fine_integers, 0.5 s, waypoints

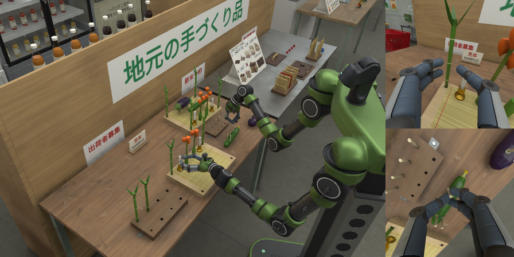R 445 -589 101, -8 -11 -99, -96 -27 10, 0, tips 0 -6 144, 12 8 147, -12 3 145. L 669 -143 152, 99 -11 -6, -11 -99 2, 24, tips 0 21 146, 12 -20 146, -12 -20 147. Base. Camera 466 1050 1372, 10 -76 -64, -99 -16 3
44513,-58887,10113,24017,-18087,65,0,0,-647,14450,1151,803,14674,-1152,285,14506,66877,-14335,15214,22227,-1024,20826,2444,0,2141,14579,1151,-2005,14631,-1152,-2022,14672,0,0,0

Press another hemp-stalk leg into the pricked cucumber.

42875,-56699,9725,24035,-18084,-65,0,0,-82,14132,1152,12,14372,-1151,44,14415,66914,-14378,15177,22234,-1033,20820,2452,0,2150,14575,1151,-2018,14626,-1152,-2061,14666,-2,7,4
